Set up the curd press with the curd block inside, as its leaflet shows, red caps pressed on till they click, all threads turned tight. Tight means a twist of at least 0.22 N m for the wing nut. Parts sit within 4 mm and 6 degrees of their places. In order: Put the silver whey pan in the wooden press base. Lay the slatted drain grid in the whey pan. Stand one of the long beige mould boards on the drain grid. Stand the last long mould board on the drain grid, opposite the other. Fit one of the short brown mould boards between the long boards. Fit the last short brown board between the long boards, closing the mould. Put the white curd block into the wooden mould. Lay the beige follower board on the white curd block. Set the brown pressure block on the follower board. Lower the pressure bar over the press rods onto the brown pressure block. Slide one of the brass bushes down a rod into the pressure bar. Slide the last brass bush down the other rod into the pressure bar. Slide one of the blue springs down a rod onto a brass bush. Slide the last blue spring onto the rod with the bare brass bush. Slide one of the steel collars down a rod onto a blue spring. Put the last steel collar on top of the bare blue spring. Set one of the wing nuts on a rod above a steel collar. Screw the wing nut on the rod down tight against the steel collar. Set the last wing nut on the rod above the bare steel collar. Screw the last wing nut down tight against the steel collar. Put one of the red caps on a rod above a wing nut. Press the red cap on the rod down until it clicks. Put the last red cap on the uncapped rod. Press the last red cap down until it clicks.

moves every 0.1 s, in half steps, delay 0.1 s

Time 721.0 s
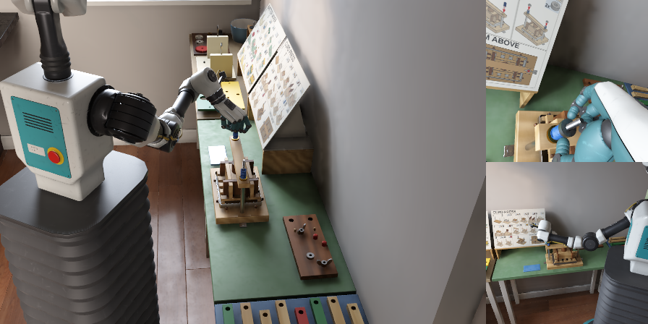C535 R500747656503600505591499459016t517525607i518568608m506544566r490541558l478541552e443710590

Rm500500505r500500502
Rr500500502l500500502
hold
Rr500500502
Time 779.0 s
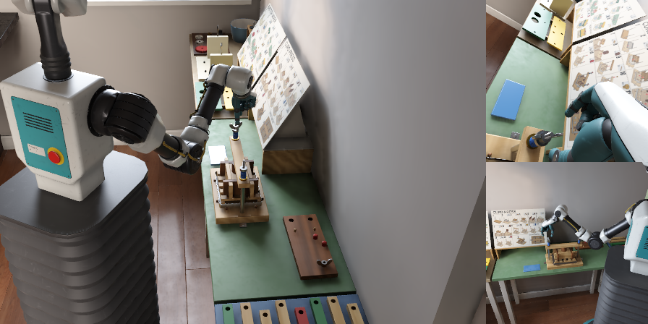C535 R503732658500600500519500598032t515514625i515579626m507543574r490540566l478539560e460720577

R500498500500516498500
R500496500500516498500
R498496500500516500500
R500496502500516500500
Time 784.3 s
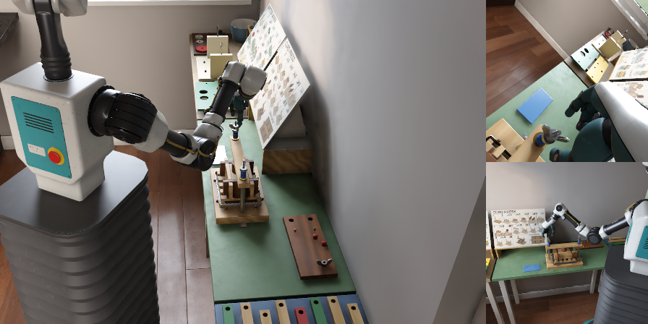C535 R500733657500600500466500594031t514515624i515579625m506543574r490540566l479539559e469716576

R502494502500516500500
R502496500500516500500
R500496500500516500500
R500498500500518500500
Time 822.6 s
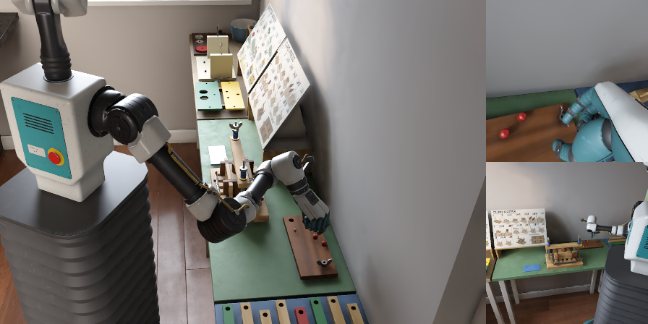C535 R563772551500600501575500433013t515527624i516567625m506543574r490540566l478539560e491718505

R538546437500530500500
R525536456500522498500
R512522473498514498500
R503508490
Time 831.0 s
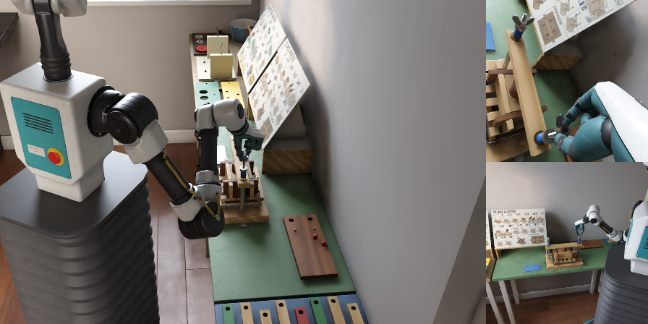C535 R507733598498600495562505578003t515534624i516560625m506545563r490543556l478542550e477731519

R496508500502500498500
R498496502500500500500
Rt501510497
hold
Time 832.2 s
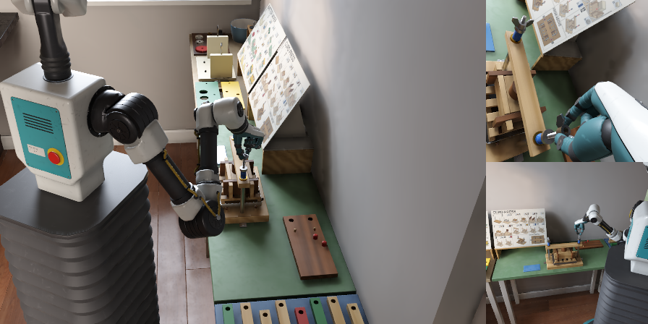C535 R507731598499600495562505578003t515535624i516561625m506545563r490543556l478542550e478731519

hold
hold
R496498500504500498500
R494498500508500493500
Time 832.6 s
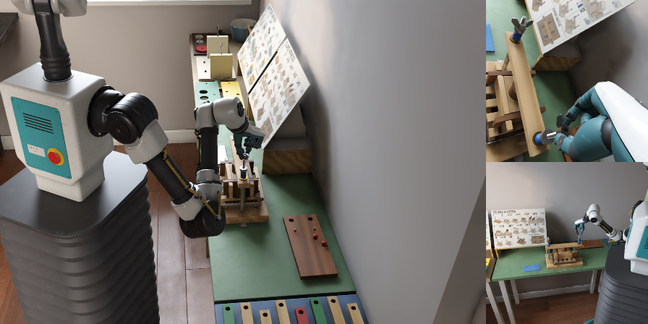C535 R507731598498600495562505578003t515535624i516561625m506545563r490543556l478542550e478730519

R494498498510500493500
R492498499508500493500
R494500498508500493500
R494500500506500496500
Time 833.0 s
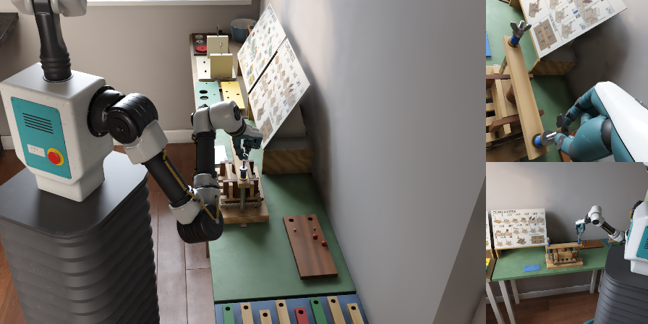C535 R506731597503600501562497578003t515535624i516561625m506545563r490543556l478542550e477731515

R496498500504500496500
hold
R496498502
hold
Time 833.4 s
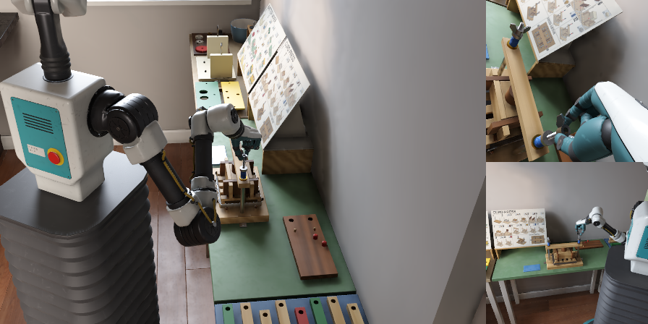C535 R506732597505600504562494578003t515535624i516561625m506545563r490543556l478542550e475731513

hold
R498500502
R496504502502500500500
R496508502
R496510502
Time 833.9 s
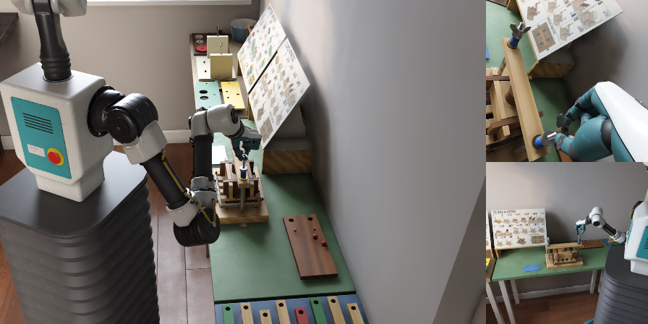C535 R506732597505600504562494578003t515535624i516561625m506545563r490543556l478542550e475731512

R496510502
R496508502
R498508502
R498508502
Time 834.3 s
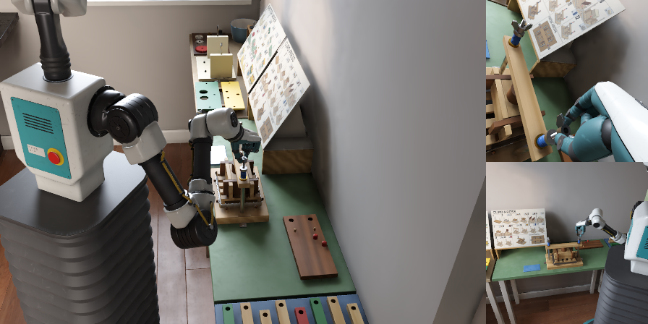C535 R506735597505600505562493578003t515535624i516561625m506545563r490543556l478542550e472732511

R498510502t500506498i502491497
R496510502t500504499i501493498l500500501
R496510502
R496508502t500506499m500500501r500500501
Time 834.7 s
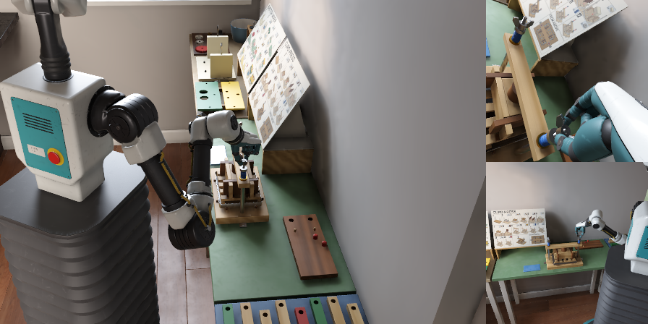C535 R506737597505600504562493578004t515534624i516560625m506545563r490543556l478542551e471733511

R498508502l501500501
R498508502
R498506502
hold
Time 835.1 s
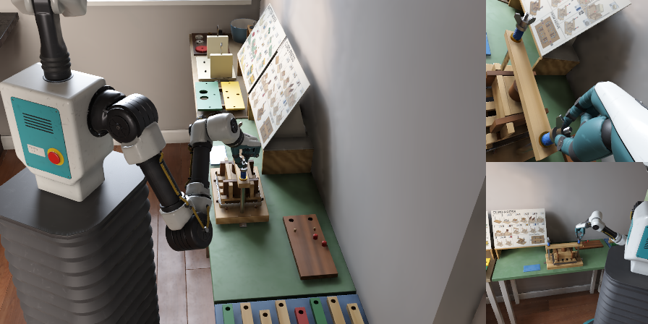C535 R506739597505600504562493578004t514534624i516560625m506545564r490543557l478542552e470733510

Rt502507498i501493498
Rt502508498i501491498r500500499
Rt503509497i502490497m500500499l500500499
Rt502508498i501492498
Rt500502499i500497499m500500499l500501500
R498500502498500500500t500499500i500501500m500500501r500500501l500500501
R498500504t500497500i500504500m500500501
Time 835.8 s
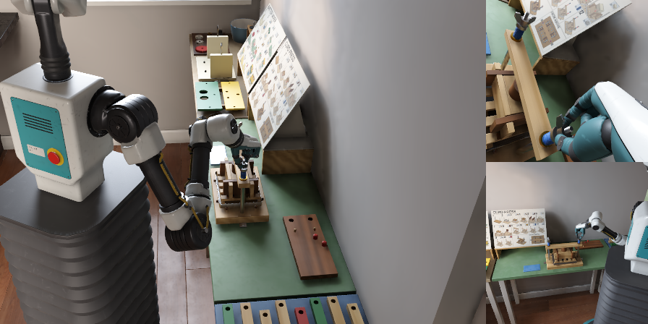C535 R506739597505600505562493578004t514534624i515561625m507545563r490543556l478542551e469733510

R500498504498500502500t500495500i500505500
R500496506t500481500i499518500m500498503r500500503l500500501
R502492506498500502500t501482500i500515500m500499504r500500504l501498503
R503492508498500502500t501487500i500511500m500499507r500498506l500499503
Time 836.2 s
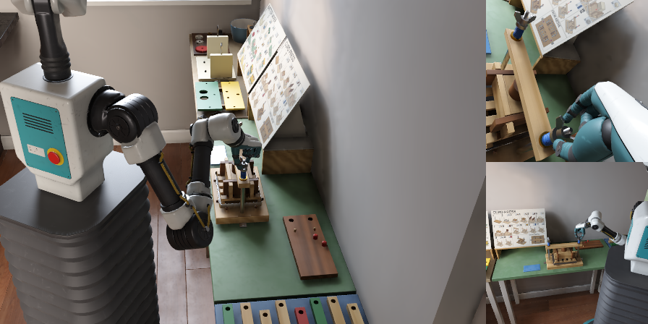C535 R506739598504600503562495578020t514523624i515572626m507544565r490542559l478542553e470733511

R505490508498500502500m500500506r500499503l501497504
R505492508496500504500m500500506r500500502l501498503
R503492508r500500502l501499503
R503492508498500502500
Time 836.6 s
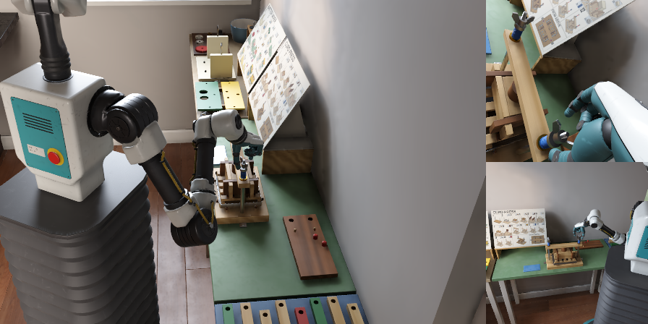C535 R508738599501600501562498578032t515514624i515579625m507543573r490542563l479538557e473732514

R501492508498500502500
R495494510498498502500r500499501l500500501
R485496515498496500500l500500501
R484498525500494500500r500499501
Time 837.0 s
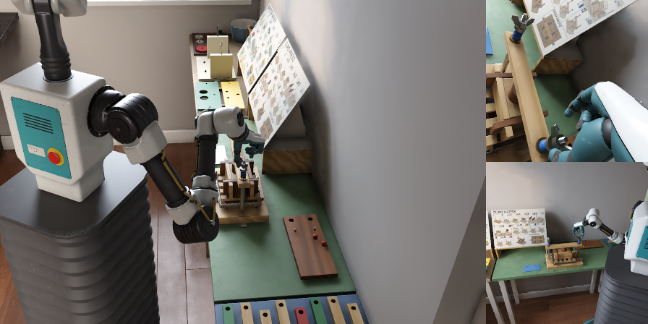C535 R507737601500600500561500579032t515514624i515579625m507543574r490541565l479539559e472733518

R486498535500492500500
R501498542500492500500
R513498543500490500500
R528498532500490500500
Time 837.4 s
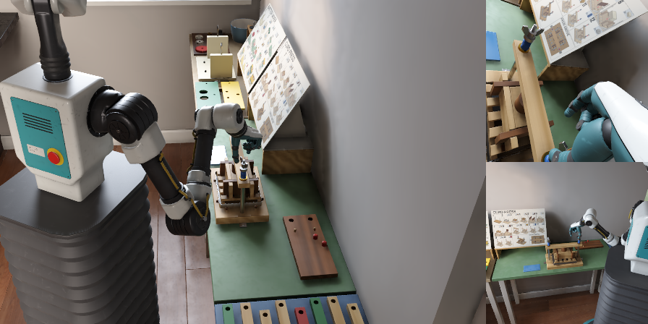C535 R506737607500600500557500582032t515514624i515579625m507543574r490540566l479539559e468736526

R537496517500490500500
R542496497500490498500
R537498481502490498500t499503500
R522498466502490500500t498504500
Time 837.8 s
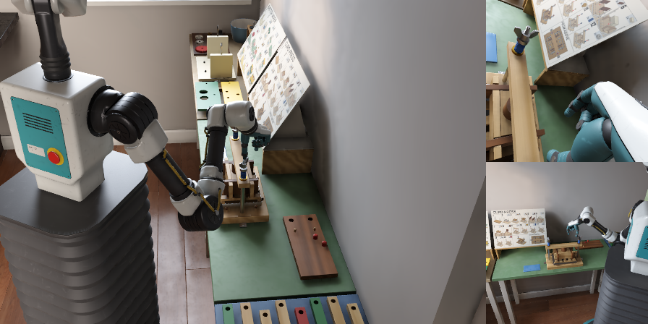C535 R514737609500600500551500586034t517512624i515579625m507543574r490540566l479539559e476732526

R507498457500490500500t497503500
R487498457500490500500t496501500
R467500462500488500500t496498500
R452498477500488500500t497496500
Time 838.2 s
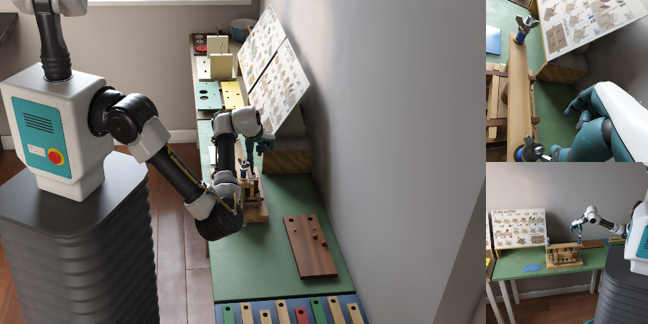C535 R515737602501600500546500589027t515519624i515579625m507543574r490540566l479539559e489721509

R445498494500488500500
R449500516500490502500t501495500
R458498533500490500500t502495500
R473498546500490500500t504496501
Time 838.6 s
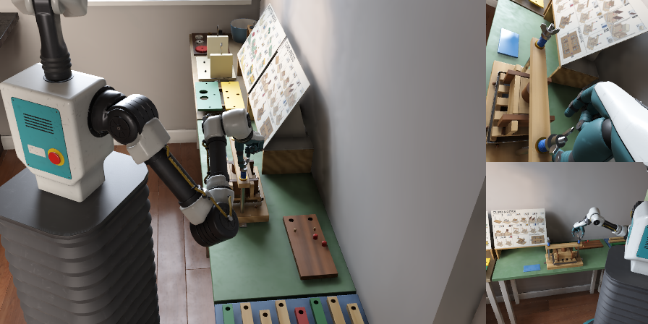C535 R506738601500600500538500592032t511515624i515579625m507543574r490540566l479539559e486723506

R490498551500490500500
R509498545500490500500t505502501
R527498536500490500500t504505500
R537498517500490500500t503506500
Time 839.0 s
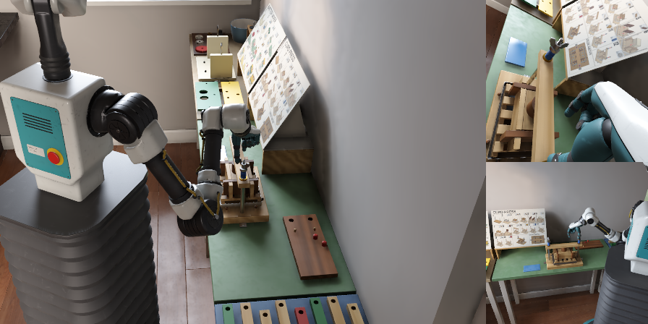C535 R506738610500600500531500595037t516509625i515579625m507543574r490540566l479539559e478731523

R542496501500490500500t501507499
R537498481500490500500t499507499
R528498468500490498500t497505499
R509500457500490498500t496502500
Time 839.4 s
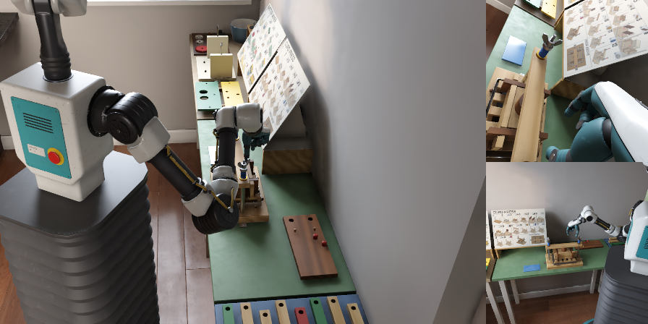C535 R514738608500600500524500597029t519518624i515579625m507543574r490540566l479539559e490721514

R489498455500490500500t495499500
R467498462500488502500t495497500
R454500473500488502500t496495500
R447500494500490500500t499494501
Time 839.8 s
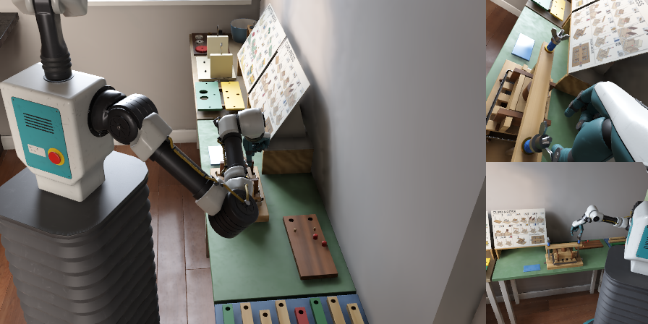C535 R510738601500600500517500599027t512519624i515579625m507543574r490540566l479539559e498707499

R449498512500490500500t501494501
R456498531500490500500t503495501
R469498542500490500500t504497500
R487498549500490500500t505500500
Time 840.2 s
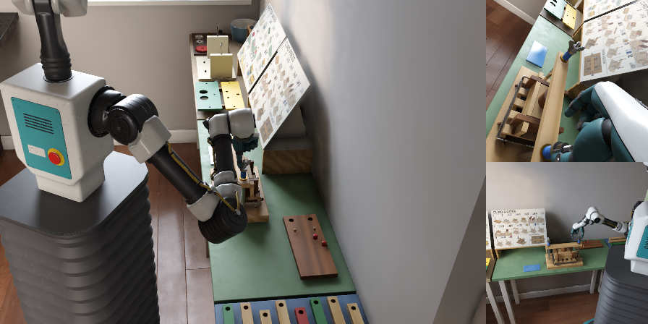C535 R502738604501600500510500599036t511510624i515579625m507543574r490540566l479539559e488722509

R505498548500490500500t505503500
R525498538500490500500t504505500
R536498524500490500500t502507500
R542496501500490500500t500507500
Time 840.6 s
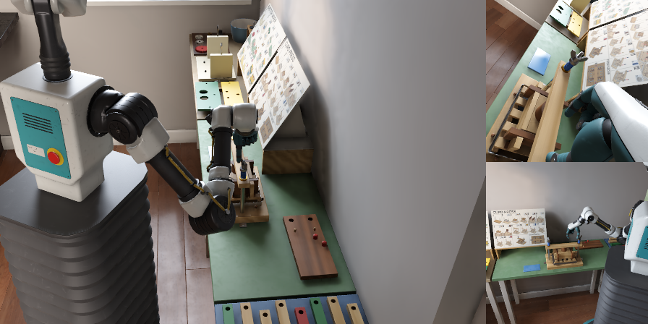C535 R504738611500600500504500600036t518510624i515579625m507543574r490540566l479539559e484726519

R539498483500490500500t498506500
R528498466500490500500t497504500
R511500457500488500500t496501500
R491498455500488500500t495498500
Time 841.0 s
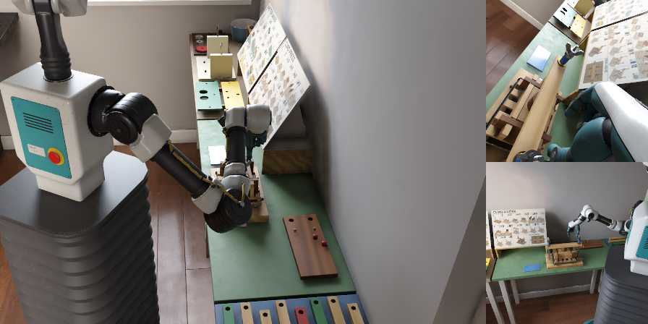C535 R512738606500600500496500600026t518520624i515579625m507543574r490540566l479539559e497712508

R471498460500490500500t496496500
R456498473500490500500t497495500
R447500488500490500500t499494500
R449500510500490500500t501494500
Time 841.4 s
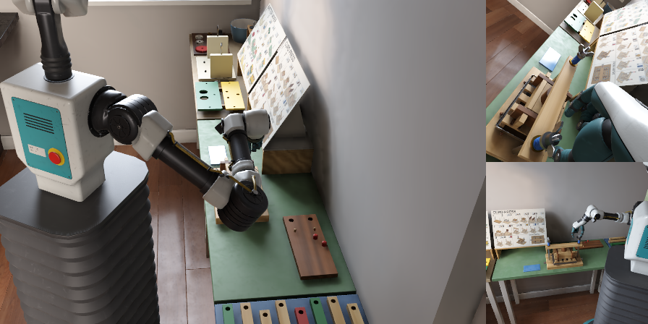C535 R506738600501600500489500599029t511517624i515579625m507543574r490540566l479539559e502701498

R454500523500490502500t504495500
R467496522
R485496513500496500500t506501501
Rt505503501
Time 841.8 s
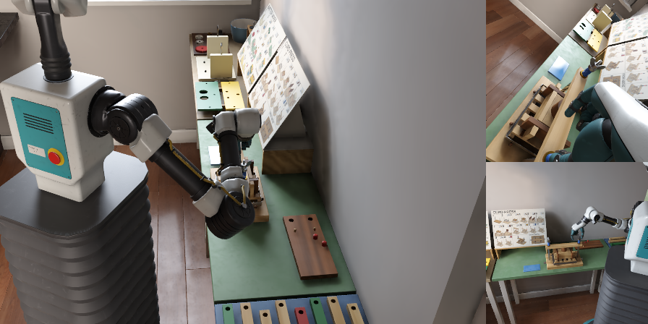C535 R499738603500600500484500599037t513509624i515579625m507543574r490540566l479539559e496713504

Rt504505501
Rt503506500
Rt501505500
R497498512t500505499
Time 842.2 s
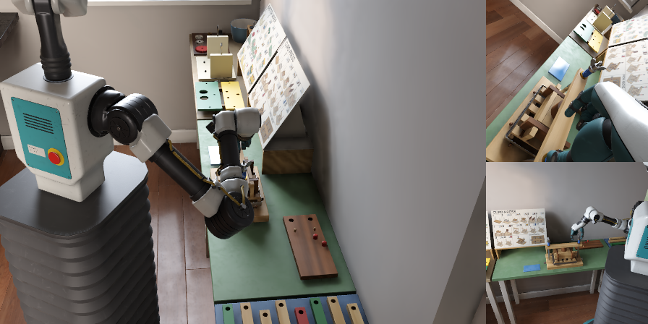C535 R500738603500600500484500599034t517512625i515579625m507543574r490540566l479539559e495714504

R496498530500496500500t500505499
R501498544500492500500t499505499
R513498543500488500500
R528498532500488500500t498504500
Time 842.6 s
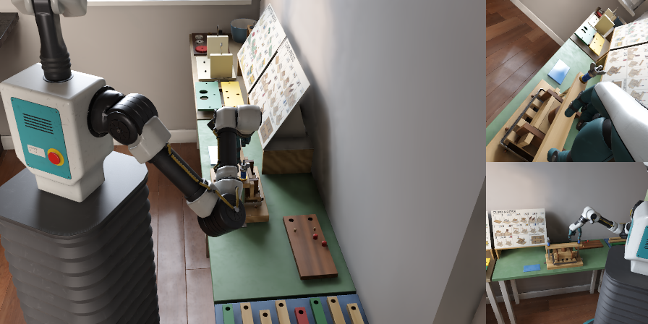C535 R500738609500600500480500598032t517514624i515579625m507543574r490540566l479539559e490721513

R539498513500490500500
R540498493500490498500t497502500
R534498474500490498500
R521498462500490500500t496499500
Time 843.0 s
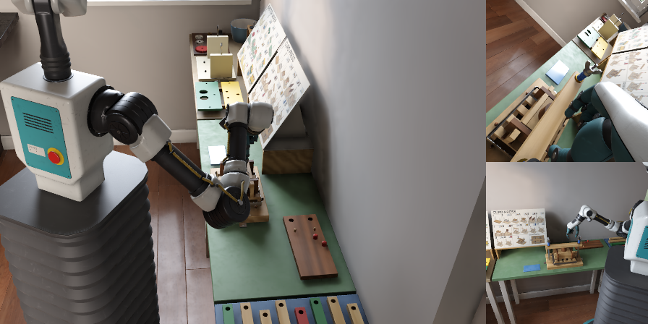C535 R507738610501600500473500596028t517518624i515579625m507543574r490540566l479539559e493718517

R505498454500490500500t497497500
R485500455500490500500t497495500
R465500462500490500500t499494501
R452498477500488500500t500494501
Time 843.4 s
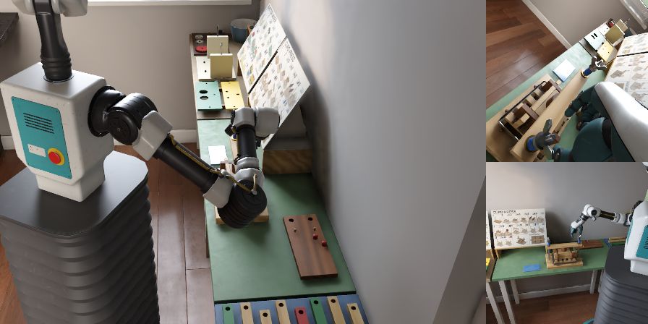C535 R507738601501600500466500594029t512518624i515579625m507543574r490540566l479539559e504701501

R446498496500488500500t502494501
R449498516500490502500t504496500
R458498531500490502500t505499500
R475498542500490500500t506502500
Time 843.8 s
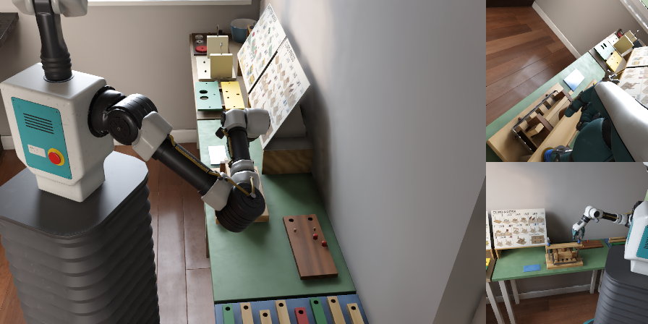C535 R498738602500600501459500591038t513508624i515579625m507543574r490540566l479539559e499709505

R493498549498490500500t504505500
R509498543498490500500t503506500
R520496531500492500500t500507500
R525496518500494500500t499507500
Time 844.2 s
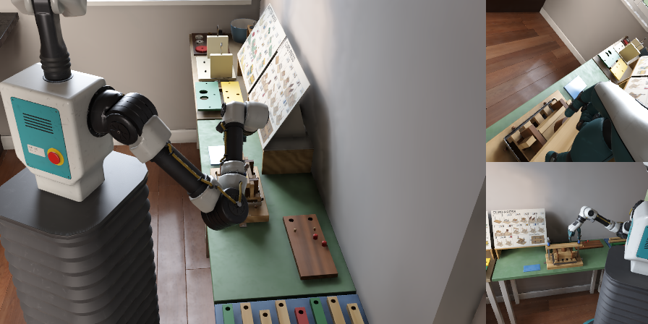C535 R498739609500600500453500588036t519511625i515579625m507543574r490540566l479539559e492720517

R523496508500494500500t497506500
R516498503t495504499
Rt493502499
R500494502t492500499
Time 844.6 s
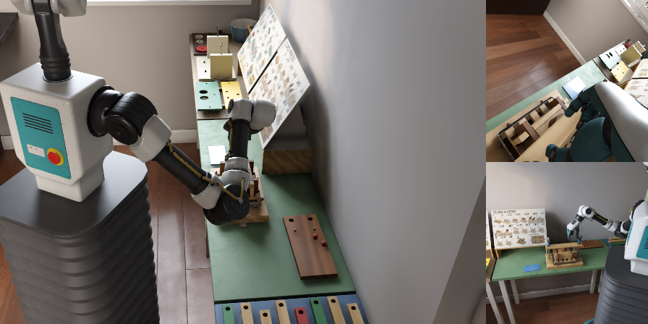C535 R502738610500600500451500587028t521518624i515579625m507543574r490540566l479539559e494719521

R488488501t491498500
R486480497t495504500i500489500
R491472493t499504501
R503472482i500495500
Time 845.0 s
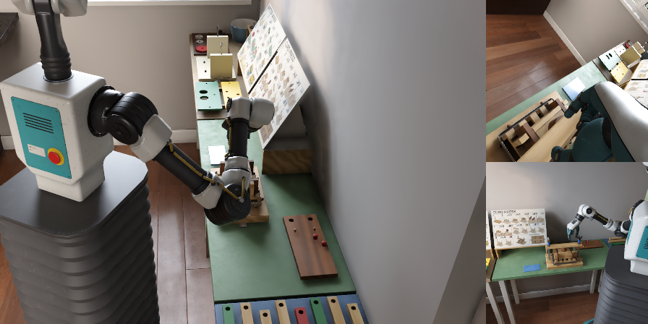C535 R501736610500600500451500587024t513519624i515574626m507543574r490540566l479539559e494718520

R512480469t502503501i500496500
R517490457t501504500
R521496450t501508498i501491498
R519498455t500502499i500498499
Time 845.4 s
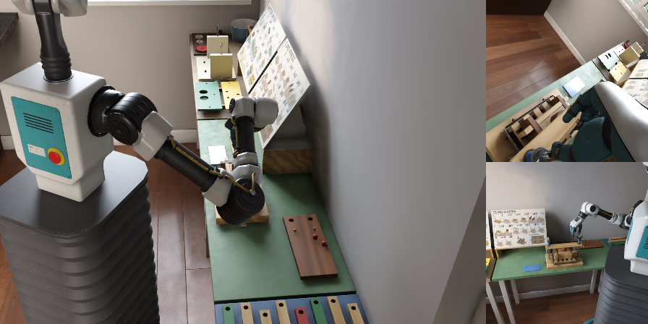C535 R504733602500600500450500587010t515530624i516566625m507543574r490540566l479539559e505702506

R514498467i499501500
R505498484t500497501
Rt500499501
hold
